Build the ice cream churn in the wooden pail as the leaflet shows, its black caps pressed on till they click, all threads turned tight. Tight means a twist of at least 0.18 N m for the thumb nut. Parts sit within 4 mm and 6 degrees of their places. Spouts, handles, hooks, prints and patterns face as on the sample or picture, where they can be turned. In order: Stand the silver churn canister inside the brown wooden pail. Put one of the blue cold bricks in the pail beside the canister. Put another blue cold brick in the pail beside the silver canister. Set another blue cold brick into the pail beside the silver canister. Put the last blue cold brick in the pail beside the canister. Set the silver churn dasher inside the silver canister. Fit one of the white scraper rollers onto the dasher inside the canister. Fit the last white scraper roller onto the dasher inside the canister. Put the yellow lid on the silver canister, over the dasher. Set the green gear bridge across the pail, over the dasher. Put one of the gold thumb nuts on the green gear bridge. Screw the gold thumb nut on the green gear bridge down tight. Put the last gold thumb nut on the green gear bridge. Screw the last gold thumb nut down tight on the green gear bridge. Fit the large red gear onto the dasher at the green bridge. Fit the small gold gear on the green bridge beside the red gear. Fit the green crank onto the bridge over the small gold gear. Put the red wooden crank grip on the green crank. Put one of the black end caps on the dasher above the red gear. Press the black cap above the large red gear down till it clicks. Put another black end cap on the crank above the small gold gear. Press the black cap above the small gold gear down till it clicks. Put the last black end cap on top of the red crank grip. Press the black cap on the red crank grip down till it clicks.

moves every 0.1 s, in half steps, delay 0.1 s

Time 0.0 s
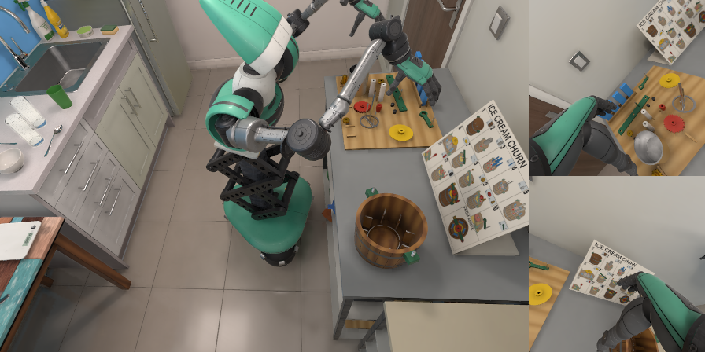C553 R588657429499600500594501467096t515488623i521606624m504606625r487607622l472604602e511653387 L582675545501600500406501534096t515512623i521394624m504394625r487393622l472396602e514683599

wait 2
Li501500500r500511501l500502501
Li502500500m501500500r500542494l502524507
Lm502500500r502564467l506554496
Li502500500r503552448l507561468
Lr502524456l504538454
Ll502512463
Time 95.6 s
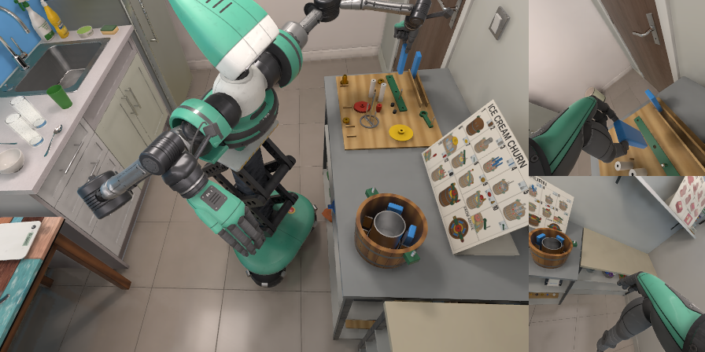C553 R468641321500600500583500444096t515488623i521606624m504606625r487607622l472604602e383645350 L620688539503600501493502400023t515479624i515426625m507455563r490457556l478458551e540644550

L479516493500500503500
L490512499
hold
hold
hold
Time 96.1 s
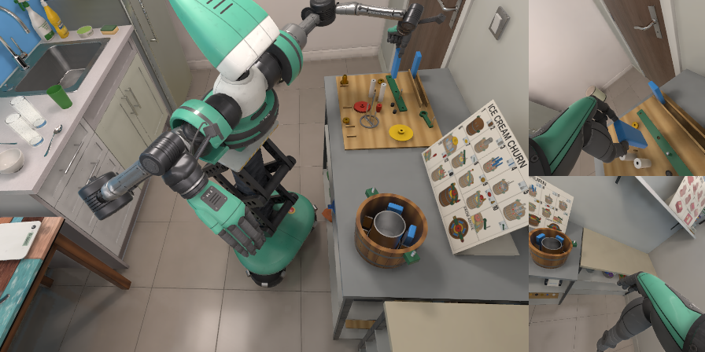C553 R468641321500600500583500444096t515488623i521606624m504606625r487607622l472604602e383646349 L615691537502600501493501400023t515479624i515426625m507455563r490457556l478458551e538648553

hold
hold
B501499497
B504494487
B507488471
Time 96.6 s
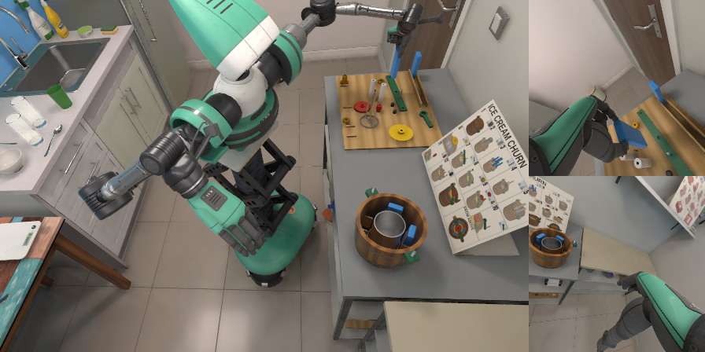C553 R468641321500600500583500444096t515488623i521606624m504606625r487607622l472604602e383646349 L615691537502600501493501400023t515479624i515426625m507455563r490457556l478458551e538648552

B511481455
B514476442
B517471433
B518468426
B518467422
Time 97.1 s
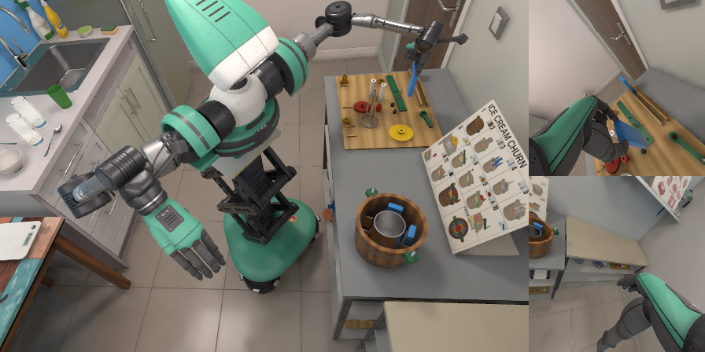C553 R445641309500600500573500431096t515488623i521606624m504606625r487607622l472604602e366646351 L625691499502600501478501403023t515479624i515426625m507455563r490457556l478458551e552648527

B518467421
B517468425
B516471432
B513476442
B511482455
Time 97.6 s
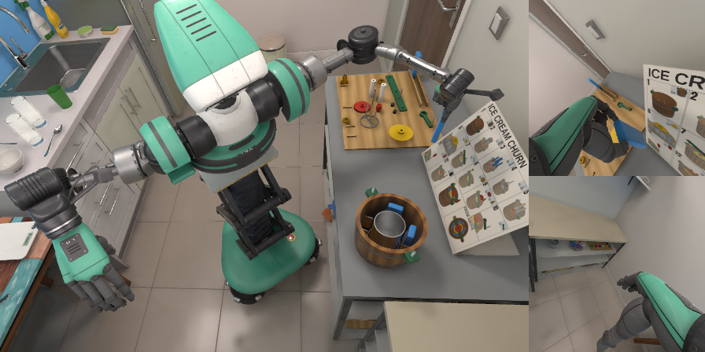C553 R405642298500600500552500415096t515488623i521606624m504606625r487607622l472604602e339646359 L628691435502600501453501412023t515479624i515426625m507455563r490457556l478458551e564648481

B508488470
B504494486
hold
hold
hold
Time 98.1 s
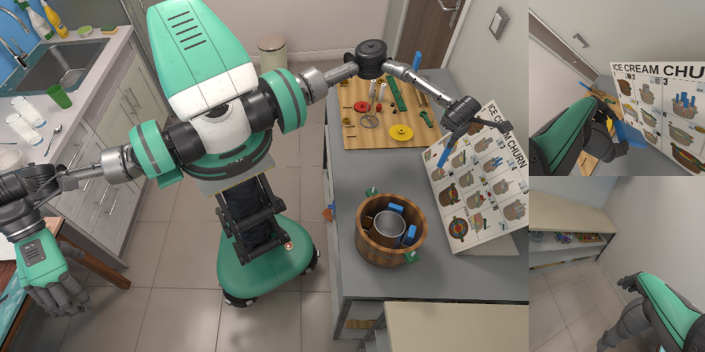C553 R390642297500600500544500410096t515488623i521606624m504606625r487607622l472604602e330646364 L624691412502600501445502416023t515479624i515426625m507455563r490457556l478458551e566648464

hold
hold
hold
hold
hold
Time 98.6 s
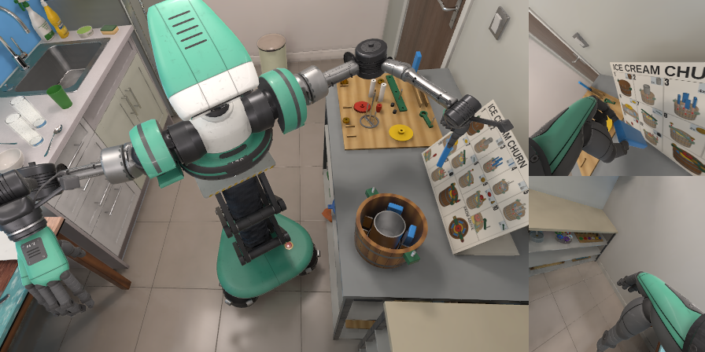C553 R390642297500600500544500410096t515488623i521606624m504606625r487607622l472604602e330646364 L625691413502600500445501416023t515479624i515426625m507455563r490457556l478458551e566648464

L500486503e499484499
L499470499500502500500e496468499
L486456483500510500500e491450497
L470456465499520501500e487438496
L456466448497530503500t499486497e484434493
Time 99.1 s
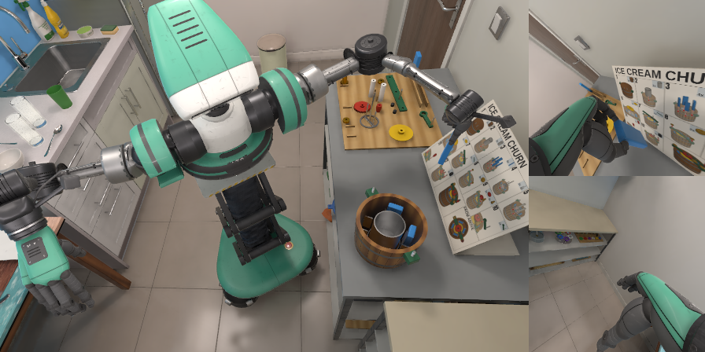C553 R390641298500600500544500410096t515488623i521606624m504606625r487607622l472604602e330646364 L624686412502600500443501418023t515479624i515426625m507455563r490457556l478458551e565643464

L450476440497536503500e482434493
L446486436497540506500e481438487
L447488434497540506500e486452486
L445488433497540506500e493474487
L445486433496538504500t502486498e497488489
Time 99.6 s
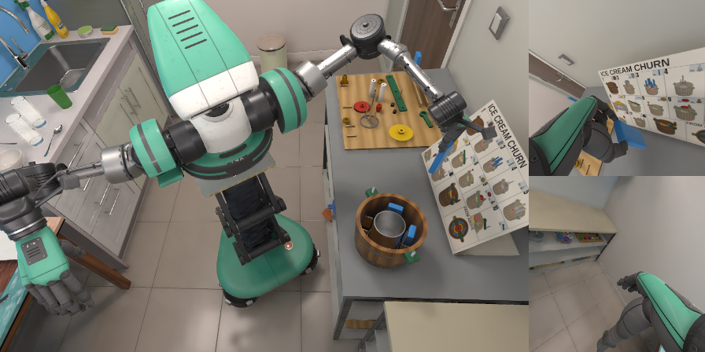C553 R390641298500600500544500410096t515488623i521606624m504606625r487607622l472604602e330646364 L612681397499600499421498438023t513479624i515426625m507455563r490457556l478458551e561627461

L446486436496538504500
L446486436497540503500
L447488434499540504500
L447488434499538504500
L447486434497538506500
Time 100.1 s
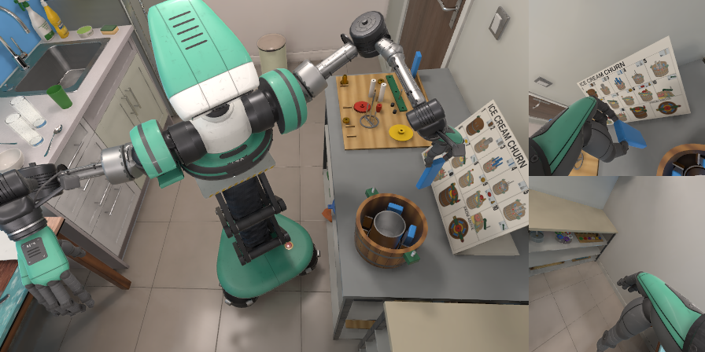C553 R390641298500600500544500410096t515488623i521606624m504606625r487607622l472604602e331646364 L598678380495600499405495469023t514479625i515427625m507455563r490457556l478458551e560624457

L446486436497540506500e503490475
L446486436499540504500e501488470
L447488434499538504500
L447488434499538504500
L447486434499538507500
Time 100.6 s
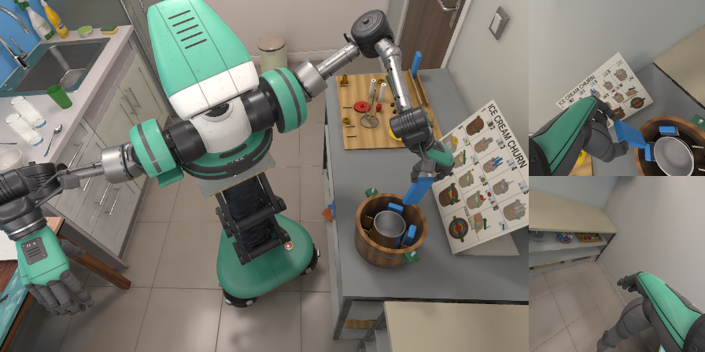C553 R390641298500600500544500410096t515488623i521606624m504606625r487607622l472604602e330646364 L584675363491600501400491502023t514479625i515426625m507455563r490457556l478458551e560619449

L447486434500540506500
L447488434499540504500
L447494434499540504500
L448504436499536504500
L461534451499528504500
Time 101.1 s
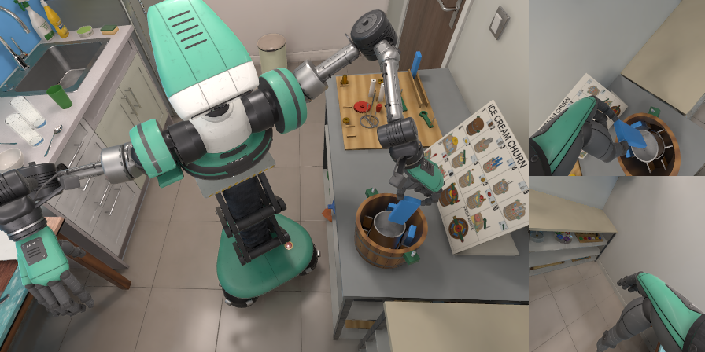C553 R390641298500600500544500410096t515488623i521606624m504606625r487607622l472604602e330646364 L570673346488599505407487535023t514479625i515426625m507455563r490457556l478458551e558614439

L476564468500518503500
L490584487
L497584497499502501500
L501572501
L501554501
